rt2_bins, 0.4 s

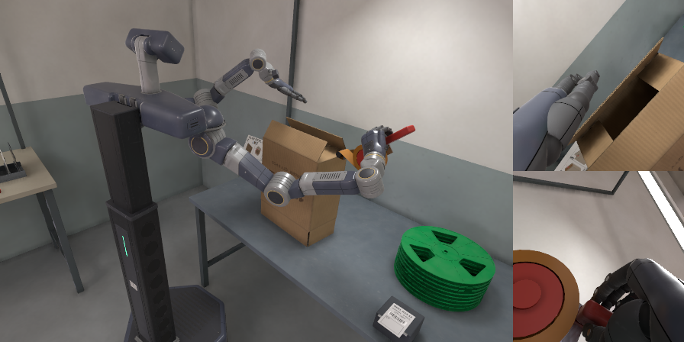R 395 -703 604, 96 -21 -16, 26 67 69, 16, tips 15 30 124, 21 61 125, 4 61 125, -13 60 121, -27 59 110. L 497 -252 603, 3 -2 -100, -86 50 -4, 30, tips 55 -104 74, 26 -143 96, 4 -154 102, -18 -145 97, -40 -122 85. Base. Camera -638 -945 996, 72 52 -46, 60 -80 2

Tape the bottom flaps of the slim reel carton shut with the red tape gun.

0 132 127 126 128 129 128 251 128 128 128 128 128 128 128 128 128 128 128 128 128 128 128 133 126 127 129 129 128 177 128 128 128 128 128 128 128 128 128 128 128 128 128 128 128 172 118 128
